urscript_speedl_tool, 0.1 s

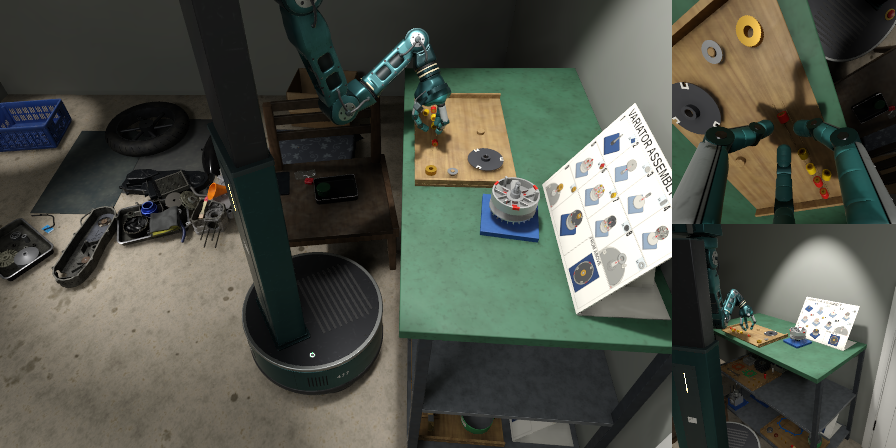R 232 882 1228, 10 99 -1, -47 6 88, 28, tips 0 -23 152, 19 11 152, -19 11 153. Base. Camera 964, -4 72 69, 100 6 0

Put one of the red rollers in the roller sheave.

speedl(in_tool([0.008, 0.005, 0.110, 0.00, 0.00, 0.00]), a=5)
rq_move(206)
set_thumb([0.000, 0.000, 0.000])
set_index([0.000, 0.000, 0.000])
set_middle([0.000, 0.000, 0.000])
set_base([0.000, 0.000, 0.00])
